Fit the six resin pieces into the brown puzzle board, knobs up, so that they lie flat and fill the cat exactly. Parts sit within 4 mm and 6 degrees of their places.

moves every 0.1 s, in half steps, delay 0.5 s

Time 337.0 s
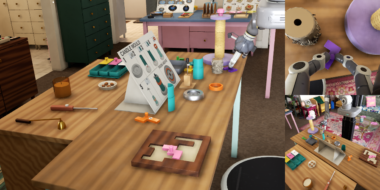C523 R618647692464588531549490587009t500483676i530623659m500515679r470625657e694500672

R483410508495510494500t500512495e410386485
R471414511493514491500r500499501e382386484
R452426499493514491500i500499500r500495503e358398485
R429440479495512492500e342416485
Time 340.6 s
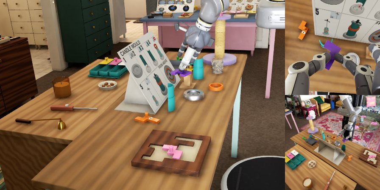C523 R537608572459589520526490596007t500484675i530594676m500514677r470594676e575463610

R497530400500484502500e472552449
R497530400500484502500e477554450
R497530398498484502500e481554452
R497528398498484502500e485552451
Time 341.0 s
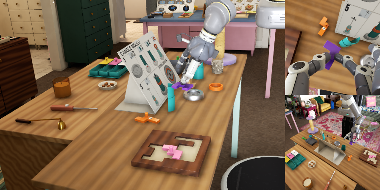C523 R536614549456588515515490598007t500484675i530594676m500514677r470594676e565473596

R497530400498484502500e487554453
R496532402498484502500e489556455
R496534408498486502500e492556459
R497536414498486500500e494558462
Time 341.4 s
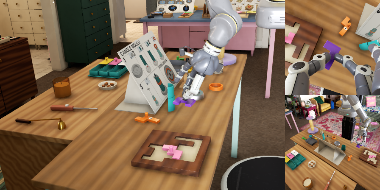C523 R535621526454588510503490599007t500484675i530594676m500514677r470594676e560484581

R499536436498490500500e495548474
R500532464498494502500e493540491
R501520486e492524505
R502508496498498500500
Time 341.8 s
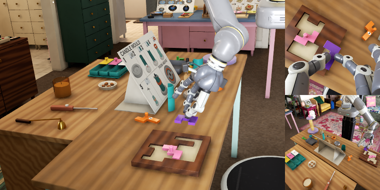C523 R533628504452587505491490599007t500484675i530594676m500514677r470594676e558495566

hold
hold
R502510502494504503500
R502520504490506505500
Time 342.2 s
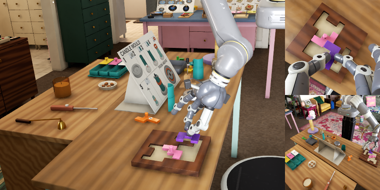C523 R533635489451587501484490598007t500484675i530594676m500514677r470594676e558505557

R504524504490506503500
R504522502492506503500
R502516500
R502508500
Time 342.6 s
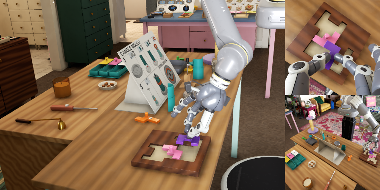C523 R533636489451587500483490598007t500484675i530594676m500514677r470594676e558506557

R502506500
R504508502
R504512500
R502514500
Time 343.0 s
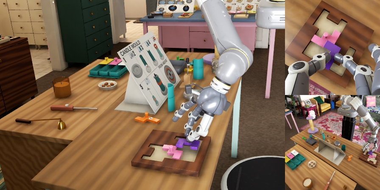C523 R533641489449586497488497599007t500484675i530594676m500514677r470594676e557510557

R502510500
R502506502
R502504502
hold
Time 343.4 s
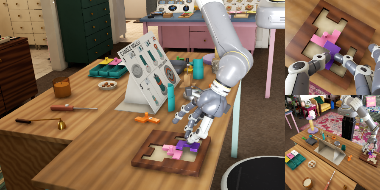C523 R533642489449586497488497599007t500484675i530594676m500514677r470594676e557511557

hold
Rt500506498m500490496
Rt500499500m500499500
Rt500498500m500501500
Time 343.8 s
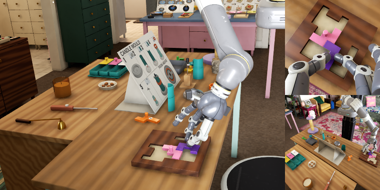C523 R533644489449586497488497599007t500484675i530594676m500514677r470594676e557512556

Rt500498500m500503500
Rt500497500m500504500
Rt500497500i500502499m500504500r500502499
hold
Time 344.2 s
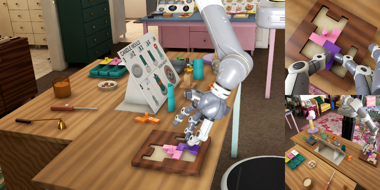C523 R533645489449586497488497599008t500483675i530594676m500514678r470594676e557513556

Rt500498500i500512494m500502500r500512494
Ri500519489r500517491
Ri500517490m500501500r500516490
R502490500t500496500i500513491m500504500r500516489
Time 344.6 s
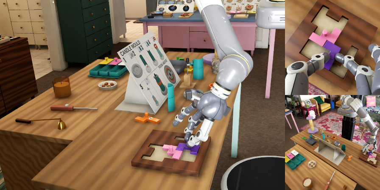C523 R533645489449586497488497599015t500480676i530594676m500518678r470594676e557513556

R502472502i500509493r500513490
R504456520500506500500t500492500i500508494m500508500r500510492e495464531
R509448549502514498500m500506500e495452545
R514450573502520496500i500504498e496446555
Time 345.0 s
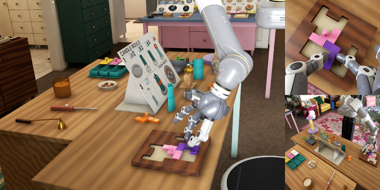C523 R533645489449586497488497599019t500478676i530609668m500520678r470608670e557513556

R515462589502526498500i500503498e496450557
R516472597502528498500e498456557
R517480601502530496500e498460561
R515482603502530496500e501462562
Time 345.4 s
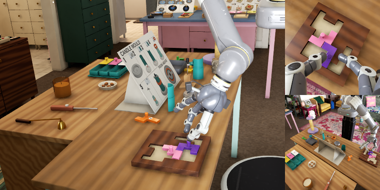C523 R533637493449586498491497600030t500472676i530621660m500526678r470623659e557507558

R515482603502530496500e503464562
R517482601502530496500e505464566
R517480601502530498500e509466563
R517482601502530498500e511466565
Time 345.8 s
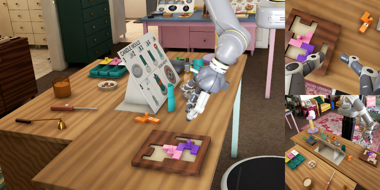C523 R536629513451587508510497599036t500469676i530625657m500529678r470624657e557495568

R517482601502530498500e513466567
R517482601502528498500e517466569
R515480603502528498500e521466568
R515480601502530498500e523468568
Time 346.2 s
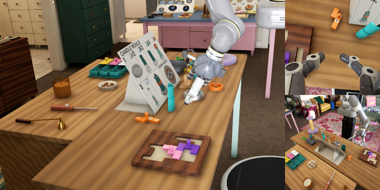C523 R539624536457588518532496595036t500469676i530625657m500529678r470624657e559486580

R514480599502530498500e527470568
R516482599502530498500e529472565
R517480601502528500500e533472563
R517480601502528500500e535472561
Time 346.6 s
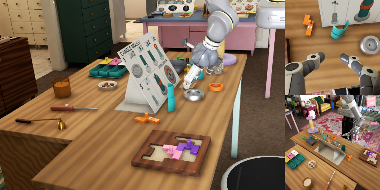C523 R542620559463589527552496585036t500469676i530625657m500529678r470624657e563477592

R517482601502530500500e536476559
R517484601502530500500e538478556
R517484601502528500500e540480554
R517486603502528498500e538484552
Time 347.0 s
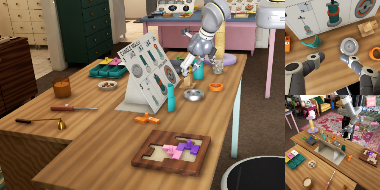C523 R545615582471589535570495571036t500469676i530625657m500529678r470624657e569469605

R519488603502528498500e536490551
R517490601502528500500e533494549
R519494603502526500500
R519496603502526500500
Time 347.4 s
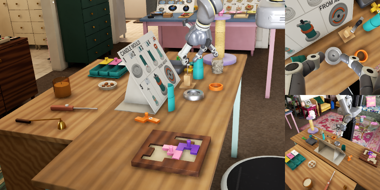C523 R548611602478589540583495556036t500469676i530625657m500529678r470624657e579461617

R519500603500526500500e523508546
R519502603500526500500e521514550
R519506603502526500500e515520549
R521512602502526500500e511526549
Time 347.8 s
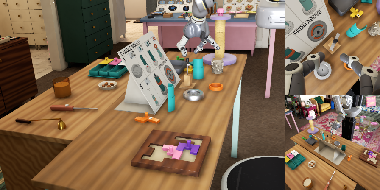C523 R553608628490589545594493535036t500469676i530625657m500529678r470624657e589456627

R521516600500524500500e507532550
R521520600500524498500e503536550
R521524600500526500500e501542552
R518528599500526500500e500548554
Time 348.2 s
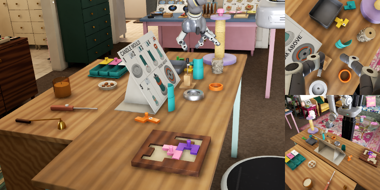C523 R556607648498589546598493518036t500469676i530625657m500529678r470624657e596455636

R520532598500524500500e498554555
R520538596500524500500e498560555
R518540595498524500500
R518542595498522502500
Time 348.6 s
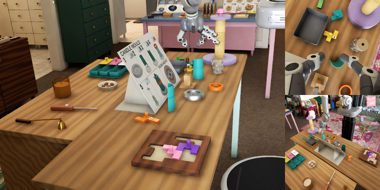C523 R561611674509589545600492496036t500469676i530625657m500529678r470624657e601459645

R520546594500522502500
R517548587500522502500
R516550579500520502500e499584548
R512546561500516502500
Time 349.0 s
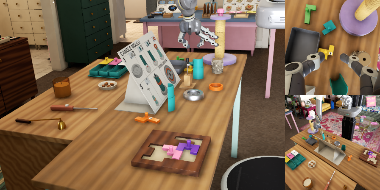C523 R565619696518589541597491476036t500469676i530625657m500529678r470624657e603469657

R510538537500510502500
R504524516
R502510502
R502502498
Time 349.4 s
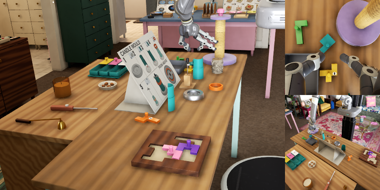C523 R568629717525590536591491460036t500469676i530625657m500529678r470624657e604482667

R502500498500500500500
hold
hold
R502516498t500501500m500498500
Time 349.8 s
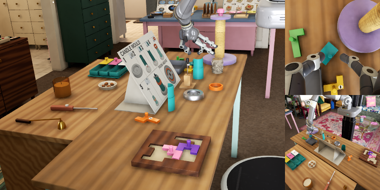C523 R570636724527590534588491454036t500469676i530625657m500529678r470624657e605492673

R500532498t500505499i500498502m500493498r500497502
R498542498t500505500i500499500m500495500r500501499
R498542498t500505500m500496500
R502534498t500504500i500501499m500497501r500502498
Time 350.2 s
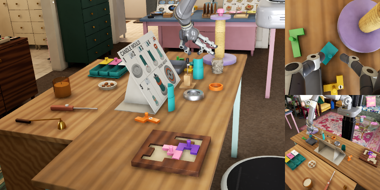C523 R570636724527590534588491454036t500469676i530625657m500529678r470624657e605492673

R502524500t500504500m500496500
Rt500504500m500496500
R504504498t500504500m500496500
Rt500504500i500503497m500496500
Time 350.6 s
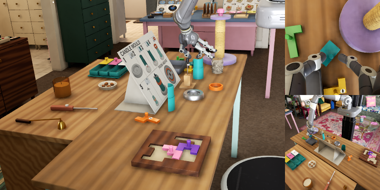C523 R569643724527590533588491454027t500473676i530622659m500524677r470623658e603497674

Rt500504500m500496500
Rt500504500m500496500
Rt500504500m500496500
Rt500499500m500499500
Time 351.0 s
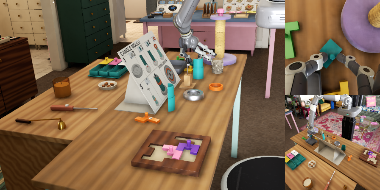C523 R569648724527590534588491454019t500477676i530622660m500520678r470624657e601502674

Rt500504498i500502498m500493497r500498502
R502498500t500509496i500498501m500485493r500495504
R502480500t500513494i500494504m500481491r500493506
R502456498t500512495i500493505r500492506
R499430490500496500500i500495503m500483493r500492506
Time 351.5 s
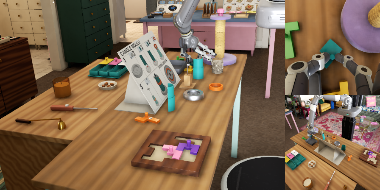C523 R569648724527590534588491454011t500482676i530621660m500515678r470624657e601501674

R496412484500492500500i500499501r500492506e516442484
R493406469502484500500i500501499r500492505e516434476
R489412453502474500500r500492505
R486432441500468498500i500501499r500492505
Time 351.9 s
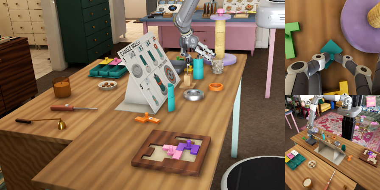C523 R569647724527590534588491454008t500482675i530617663m500513677r470621659e602500674

R483454435500464498500i500496502r500492504
R483470435500464500500i500495503r500492504
R483476435500464500500i500494503r500493504
R483478433502464500500i500495503r500495503e494482481
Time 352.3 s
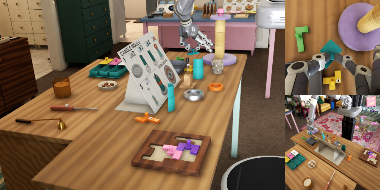C523 R568628720524590536591492460007t500483675i530607671m500513677r470611667e606484669

R483480433502464500500e496484484
R483482433500464500500i500496502r500497501
R483482431500462500500i500498500
R482484427500462500500
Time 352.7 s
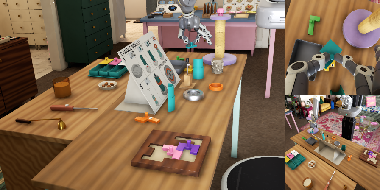C523 R564616707513590542599492486007t500483675i530605672m500513677r470601673e609469661

R482484427500464500500i500498501e493492487
R480486428500464500500i500496502e493494489
R480490426500464500500e491496489
R480490424500464502500
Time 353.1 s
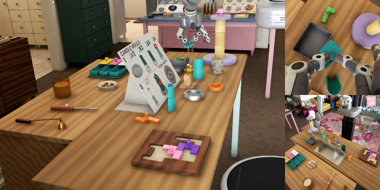C523 R559611692501589545599491515007t500483675i530600675m500513677r470596676e610462655

R480492422500464502500
R479492420500464500500
R477494420500462500500e483504494
R477496418498462502500e482508500
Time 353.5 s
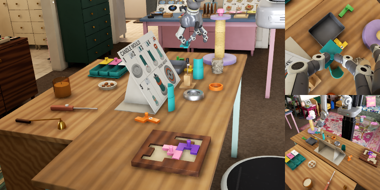C523 R554607676488589544590491542007t500483675i530597676m500513677r470594676e610457649

R477498418498464502500e478510498
R477500414500464500500e471512495
R477500412500462500500e471514493
R479500414498462500500e471514495
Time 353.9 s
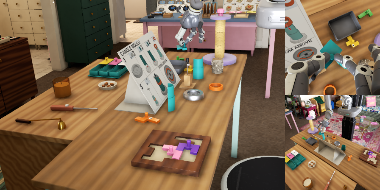C523 R548604659476589539575491566007t500483675i530594677m500513677r470594676e609454645

R481502416498464500500e467516495
R481504414498464502500e465518496
R483504411500462502500e465520496
R485506413500462500500e463522496
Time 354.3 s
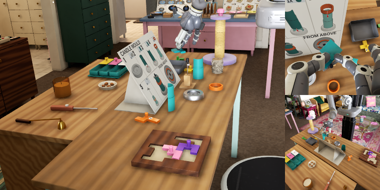C523 R542603640466589531553491584007t500483675i530594677m500513677r470594676e607454643

R485508415498464500500
R485508415498464500500
R489510413498462500500
R491512412500462502500
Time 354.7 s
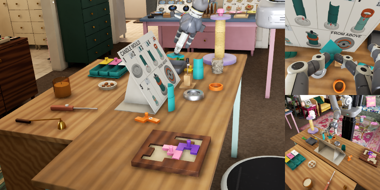C523 R536603620458589520527491596007t500483675i530594677m500513677r470594676e602455641

R493512414500464502500e459530490
R493514414498464500500e461530490
R495516414498462500500e460528484
R497516414498462500500e457528478
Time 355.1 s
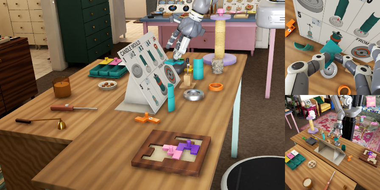C523 R532605601455589507498491600007t500483675i530594677m500513677r470594676e595458638

R497516414498464500500e459528476
R497518416500464500500e459528470
R497518416500462500500
R497518416498462500500
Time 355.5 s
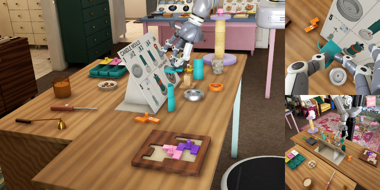C523 R530607581454589494470491595007t500483675i530594677m500513677r470594676e586463634

R499520416498464500500
R499520416500464500500
R499520416500464500500
R499520416500464500500
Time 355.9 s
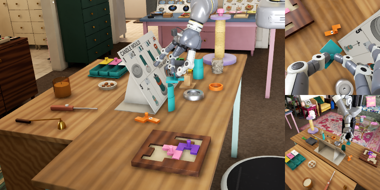C523 R529611562458589481444491582007t500483675i530594677m500513677r470594676e577468628

R499520418500464500500
R501520417500464500500
R501522417500464500500
R501522417500462500500
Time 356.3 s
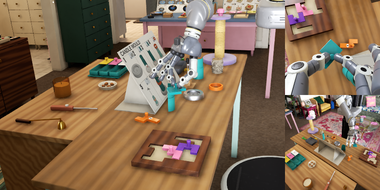C523 R528615543465589470423491563007t500483675i530594677m500513677r470594676e570472617

R501522417500462500500
R501522417500464500500
R501522417500464502500
R501524417500464502500
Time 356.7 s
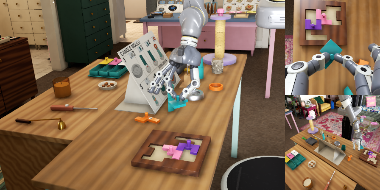C523 R527620524476589461408491539007t500483675i530594677m500513677r470594676e564475600

R502526419500466500500e503544411
R500530422500466500500
R500532428500468502500
R501534452500478502500
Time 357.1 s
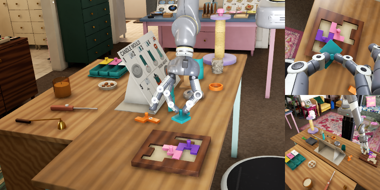C523 R527625505488589456401492510007t500483675i530594677m500513677r470594676e563478578

R501530472500490502500
R503518488498496500500
hold
hold
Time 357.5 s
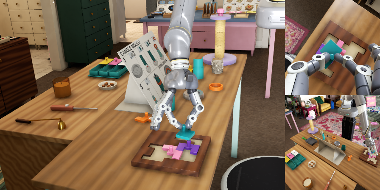C523 R527630486501589454402492482007t500483675i530594677m500513677r470594676e565486558

hold
R502510500500498502500
R502520500498496502500
R502524502498496500500
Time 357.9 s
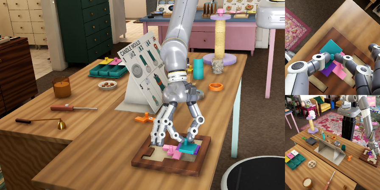C523 R527636479506589455405492471007t500483675i530594677m500513677r470594676e564494551

R500522502498498500500
R502514500
R502510500
R502508500
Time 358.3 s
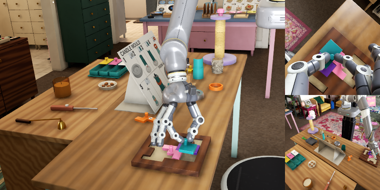C523 R527637479506589455405491470007t500483675i530594677m500513677r470594676e564494552

R504508502
R502510500
R502512500
R502510500
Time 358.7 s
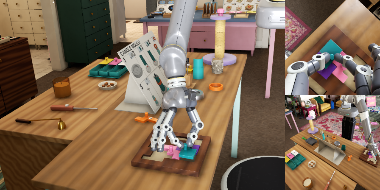C523 R527641479507588454406490468007t500483675i530594677m500513677r470594676e562499553

R504508500
R504504500
hold
hold
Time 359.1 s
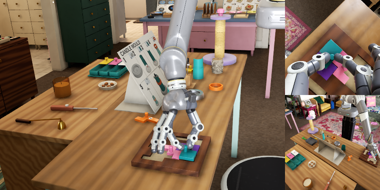C523 R527643479507588454406490468007t500483675i530594677m500513677r470594676e561500553

R502502500500498500500t500509497m500487495
Rt500503499m500496499
Rt500499500m500501500
Rt500498500m500502500
